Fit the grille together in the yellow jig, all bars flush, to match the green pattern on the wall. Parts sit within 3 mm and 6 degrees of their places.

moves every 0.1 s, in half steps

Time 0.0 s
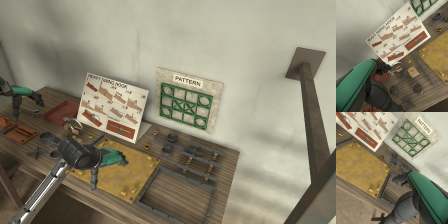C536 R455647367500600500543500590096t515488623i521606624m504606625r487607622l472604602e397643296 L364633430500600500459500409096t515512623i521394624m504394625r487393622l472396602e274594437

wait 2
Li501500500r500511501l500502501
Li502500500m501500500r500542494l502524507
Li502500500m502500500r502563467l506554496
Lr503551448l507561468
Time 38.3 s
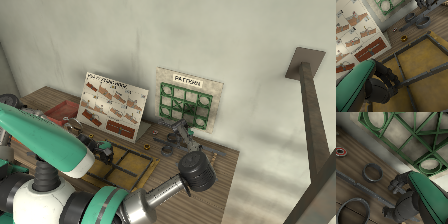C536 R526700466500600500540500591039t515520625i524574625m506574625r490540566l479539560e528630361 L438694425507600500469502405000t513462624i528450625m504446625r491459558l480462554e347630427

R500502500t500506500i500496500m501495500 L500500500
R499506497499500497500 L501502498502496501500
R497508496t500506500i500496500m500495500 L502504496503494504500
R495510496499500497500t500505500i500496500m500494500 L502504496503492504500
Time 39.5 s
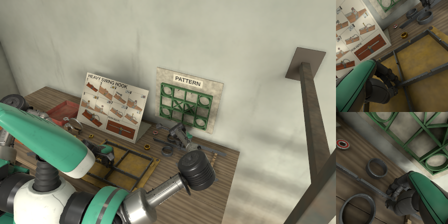C536 R525706465503600498541500591006t515537625i524561626m507556626r490540566l479539560e527630362 L439699424505600502473503404000t513462624i528450625m504446625r491459558l480462554e352631429

Rt500501499i500493499 L500510500
Ri500494500 L500510500
Rt500503499i499499499m500497499 L498510499
R499498497t502517494i498494497m499491497r500500498l500500498 L499510497e503496499
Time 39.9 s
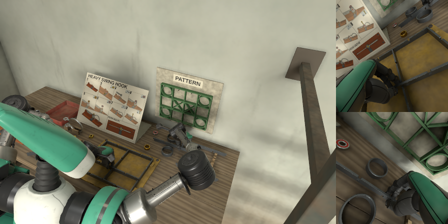C536 R525706465503600498541500591003t515537624i524555626m507556625r490540566l479539560e527630362 L439702425505600502473503404000t514462624i528450625m504446625r491459558l480462554e353632429

Rt503528488i497489494m499487494r500500497 Le503496499
Rt504532484i497485493m498485491l501500497
Rt504530485r500500497
Rr500500497l501501497
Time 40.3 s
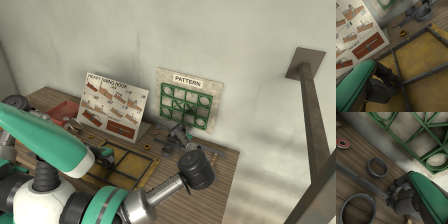C536 R525706464503600498541500591000t516541624i525555625m510555625r490540563l479539557e527630362 L439703424505600502473504404000t514462624i528450625m504446625r491459558l480462554e353632429

Rr500500497
Rr500500497l500500498
Rm496485492r500500497l500500498
hold
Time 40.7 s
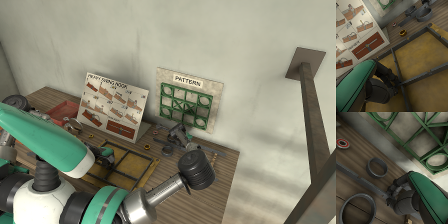C536 R525706464503600498541500591000t516541624i525555625m509555625r490540560l479540554e527630362 L439703424505600502473503404000t514462624i528450625m504446625r491459558l480462554e353632429

Rr500501498l500501498
hold
hold
Rr499501499l500501499
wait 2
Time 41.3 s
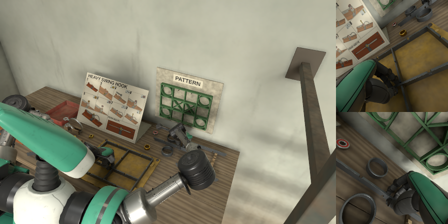C536 R525706465503600498541500591000t515540624i525555625m501554625r490542557l478542551e527630362 L439703424505600502473504404000t514462624i528450625m504446625r491459558l480462554e353632429

R501496498m504484491r500501499
hold
hold
R498496499
Rt502530485i495485493m501485491l501499501
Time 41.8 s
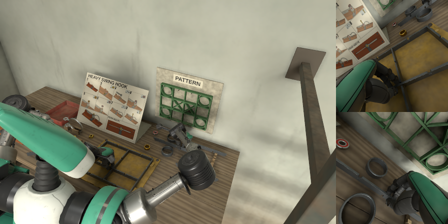C536 R525706464503600498541500591000t516541624i525555625m504554625r490542556l478542551e527630362 L439703424505600502473503404000t514462624i528450625m504446625r491459558l480462554e353632429

Rl501498502
hold
Rt503529485l501498502
hold
hold
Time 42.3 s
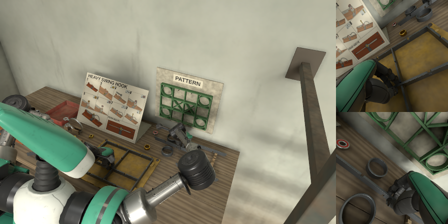C536 R525706464503600498541500591000t515541624i522555625m503554625r490542556l479538554e527630362 L439703424505600502473503404000t514462624i528450625m504446625r491459558l480462554e353632429

Rl501499501
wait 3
R499478497 Lt504477490i495510496m501511494l499500500
R495460496 Lt501493498i498503499m500503499l499500500
R490446493 L498496499t500501500i500499500m499500500l501500500
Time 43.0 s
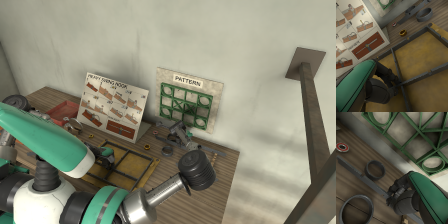C536 R525701464503600498541500591000t515541623i522556625m503554624r490542556l479538554e527629361 L439703424505600502473503404000t514463624i528449625m505446625r490459558l479462554e353632429

R482448487 L498490499t500501500i500498500m499499500l501500500
R471448477502498501500 L498466499500502500500t500501499i500498499m500498499
R459450470 L493440501500504500500t500501499i500498499m500498499
R450460461503496504500 L469424514500510500500t500505500i500492500m500494500r500500502l500500501
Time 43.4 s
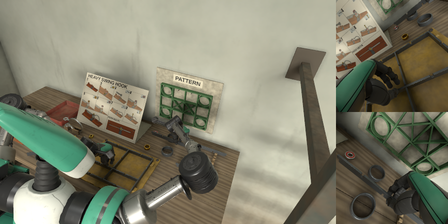C536 R519691460503600500540499592000t515541623i522556625m503554624r490542556l479538554e527626356 L438695425505600502471504404005t514464624i528446624m504443624r490459558l479462554e350630428

R441472457 L442424530499516502500t501510501i500487501m500488501r500502503l500500503e395494470
R436484452501496503500 L413444545499522502500t501515501i499483501m501484501r500501506e362518460
R432488452501496503500 L395468554499526502500t501517500i499482500m502482500e349546449
R431492450503496504500 L386486559499528502500t501518500i497482500m502482500l500500501e349564436
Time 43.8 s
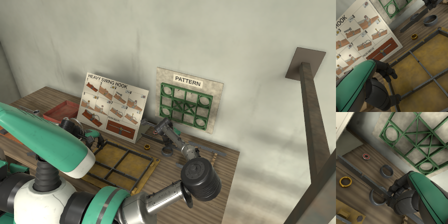C536 R506688450501600501538498593000t515541623i522556625m503554624r490542556l479538554e528625349 L420685434504600501456503410042t515481625i527426625m506424625r491460563l479462557e325634420

R431496450503496504500 L386494559499530502500t500518500i498482500m501482500r500500502l500500501e366572424
R430502452501496503500 L386500559501532503500t500518500i497482500m500482500l500500501e385574415
R430500456501496503500 L386500559501534503500t500515500i498484500m500485500r499500502
R428498460501494503500 L383500560501534503500m500492500l500499501
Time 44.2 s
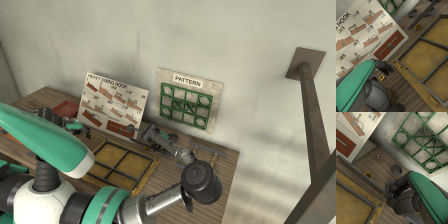C536 R491688441499600503535497594000t515541623i522556625m503554624r490542556l479538554e528623345 L397685446503600500437502422085t515503625i524403625m506403625r490460565l479462558e301648404

R427500463502494505500e496494500 L383500560501534503500
R423500471e488486512 L385498561501534503500
R422502479501496503500 L385498561501534503500l501500501
R420502487501496503500 L385500561501534503500
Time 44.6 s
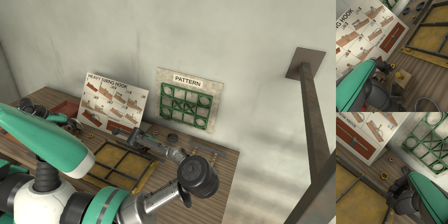C536 R476689436497600505532497595000t515541623i522556625m503554624r490542556l479538554e526620347 L373685458502600500421502439089t515505625i523401625m506402625r490460566l479461559e293658391

R423502490503496504500 L383502560501532503500
R427506495e472478542 L386506559501530503500
R436510501501498503500e481498551 L390514556501528503500
R447516504501498503500e491514551 L406530551501524503500
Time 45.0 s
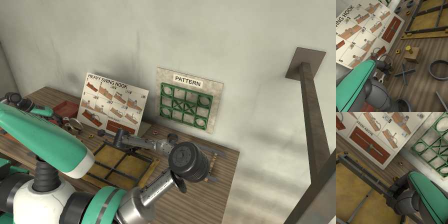C536 R463690435495600506531496595000t515541623i522556625m503554624r490542556l479538554e520615356 L353686468502600500411502454089t515505625i523401625m506402625r490460566l479461559e292659389

R461522504501498503500e501524545 L426548540501520503500
R473526501501498503500e505528537 L456558523501514503500
R482528500e507530532 L481556509501508503500
R492520498e507522519 L496538500
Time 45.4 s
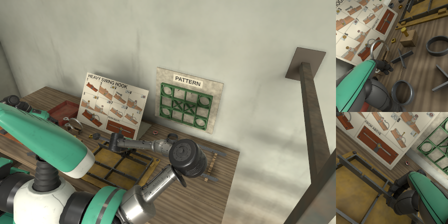C536 R456696436494600506530496595000t515541623i522556625m503554624r490542556l479538554e520620364 L342697474501600500407500464089t515505625i523401625m506402625r490460566l479461559e292660391

hold
R500498500502500501500 L501500498500500500500
hold
hold
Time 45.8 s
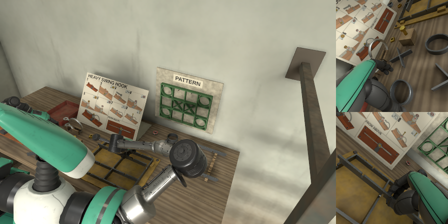C536 R456697436494600506529496595000t515541623i522556625m503554624r490542556l479538554e520622365 L342699474500600500407500464089t515505625i523401625m506402625r490460566l479461559e292660391

R499500497502498501500
R497504496504496500500
R495508496504496500500
R496510498
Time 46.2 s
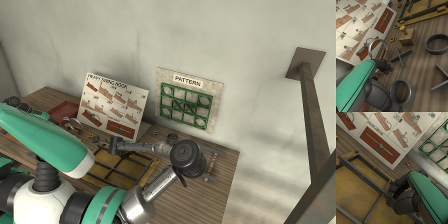C536 R455698435494599508527494596000t515541623i522556625m503554624r490542556l479538554e520622365 L342699474500600500407500464089t515505625i523401625m506402625r490460566l479461559e292660391

R500510500e506514507
R500510500e509520509
R501510498e510520507
R500510500e506514507
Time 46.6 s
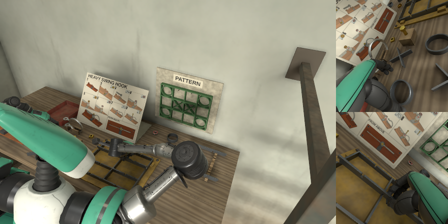C536 R455700435494599508527494596000t515541623i522556625m503554624r490542556l479538554e522625367 L342699474500600500407500464089t515505625i523401625m506402625r490460566l479461559e292660391

R500510500e504512506
R500510500
R501510498
R501510498 L500498500
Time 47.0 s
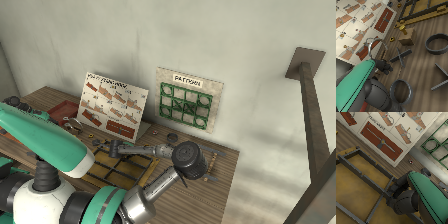C536 R455703436494599508527494596000t515541623i522556625m503554624r490542556l479538554e522627368 L342699474500600500407500464089t515505625i523401625m506402625r490460566l479461559e292660391

R498510499
R498508499
R500504500
hold
